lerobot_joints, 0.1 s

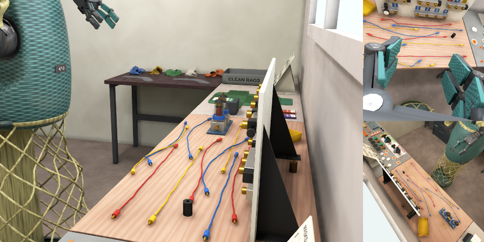R joints 153 4 92 137 108 87 -40, 325 119 510, 74 -14 -66, -20 -98 -1, 72. Torso joints 712. Camera 1089 -1113 527, -34 90 -27, 94 35 0
{"j1.pos": 153.3, "j2.pos": 4.0, "j3.pos": 92.2, "j4.pos": 137.1, "j5.pos": 108.3, "j6.pos": 87.4, "j7.pos": -40.4, "grip.pos": 64, "t1.pos": 711.7}

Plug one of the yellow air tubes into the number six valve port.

{"j1.pos": 150.1, "j2.pos": 2.8, "j3.pos": 87.5, "j4.pos": 134.8, "j5.pos": 105.8, "j6.pos": 89.2, "j7.pos": -38.0, "grip.pos": 28, "t1.pos": 711.7}
